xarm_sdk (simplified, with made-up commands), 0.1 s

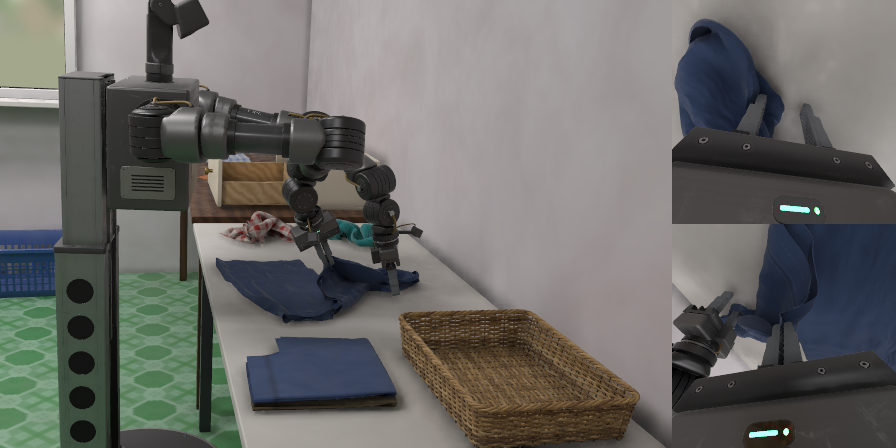R 469 -25 103, 40 29 -87, -88 -12 -45, 3. L 656 25 20, 24 -2 -97, -11 -99 -1, 48. Base. Camera 246 -1867 666, 12 96 -24, 99 -11 6
right.set_servo_cartesian([469.1, -24.6, 102.9, -152.6, 12.1, -75.9])
right.set_gripper_position(25)
left.set_servo_cartesian([656.3, 24.7, 20.1, -179.3, -14.1, -6.7])
left.set_gripper_position(371)
base.move(0.0, 0.0, 0.0)

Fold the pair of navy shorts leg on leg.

right.set_servo_cartesian([469.1, -24.4, 103.1, -152.5, 12.1, -75.9])
right.set_gripper_position(28)
left.set_servo_cartesian([655.5, 25.3, 14.5, -179.1, -14.1, -6.7])
left.set_gripper_position(372)
